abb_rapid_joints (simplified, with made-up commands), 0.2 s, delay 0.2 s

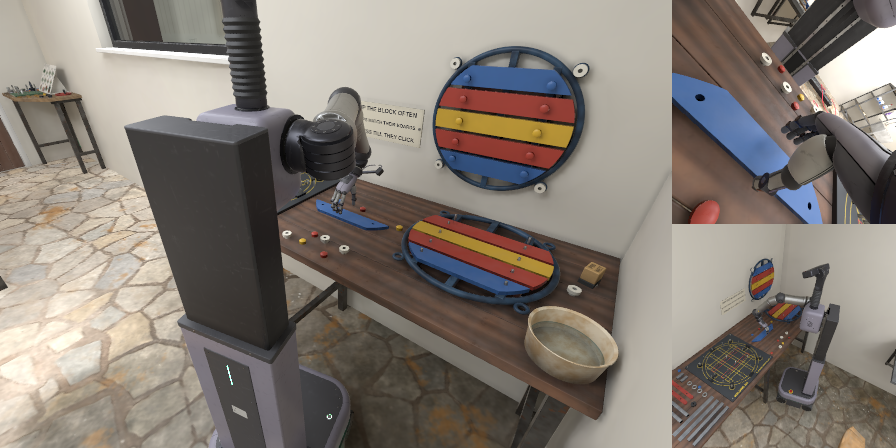R joints 103 -17 -6 61 -153 78 14, 461 -44 44, 0 0 -100, -96 28 0, 68, tips 13 -1 104, 17 80 105, 3 79 105, -11 80 102. Torso joints 833. Base. Camera -509 -429 594, 79 35 -51, 40 -92 0
MoveAbsJ [102.7,-16.5,-6.1,60.6,-153.5,77.9,14.1], v10, fine, tool0;
g_MoveTo 68.4;
Set_thumb [13.1,-1.4,104.2];
Set_index [17.3,79.5,105.3];
Set_middle [3.3,79.5,105.3];
Set_ring [-10.8,80.3,102.0];
Set_torso [833.0];
Set_base [0.0,0.0,0.0];

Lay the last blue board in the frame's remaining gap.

MoveAbsJ [97.9,-16.7,-6.9,56.4,-153.6,77.4,14.4], v100, fine, tool0;
g_MoveTo 68.8;
Set_thumb [13.2,-1.5,104.4];
Set_index [17.3,79.7,105.3];
Set_middle [3.3,79.7,105.3];
Set_ring [-10.7,80.5,101.9];
